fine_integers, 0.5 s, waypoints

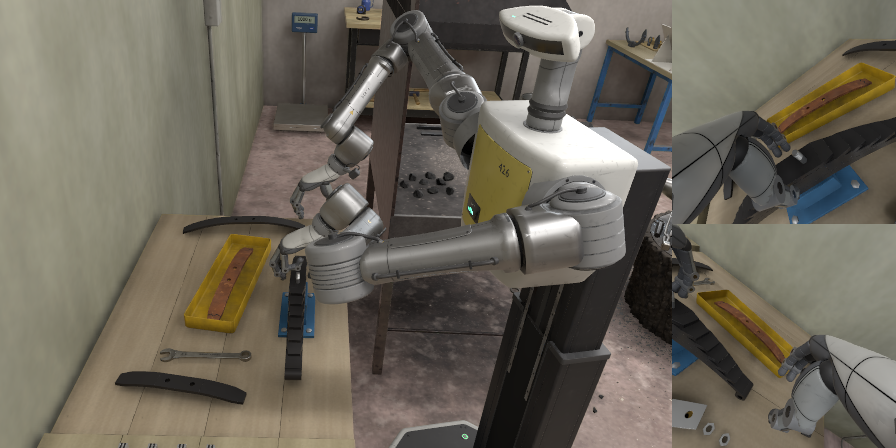R 389 -474 159, 0 0 -100, 98 -18 0, 50, tips 13 18 134, 25 84 135, 7 84 135, -11 84 131. L 467 -230 137, -1 0 -100, -98 17 1, 50, tips 13 -17 134, 26 -84 135, 7 -84 135, -11 -43 73. Base. Camera 624 850 939, -19 -83 -52, -98 19 5
38933,-47354,15866,-24062,-20162,-49,5012,1317,1750,13384,2514,8373,13531,659,8391,13520,-1126,8443,13149,46749,-22975,13652,20148,-24022,-119,5049,1314,-1725,13371,2600,-8375,13540,735,-8412,13540,-1078,-4281,7270,0,0,0

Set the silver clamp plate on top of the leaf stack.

37512,-42359,13429,-22934,-21511,-28,4996,1308,1702,13385,2515,8359,13529,655,8361,13517,-1123,8463,13150,47422,-18891,19306,20138,-24025,-118,5047,1252,-1664,13377,2617,-8443,13537,725,-8481,13536,-1077,-4380,7154,2,-9,0
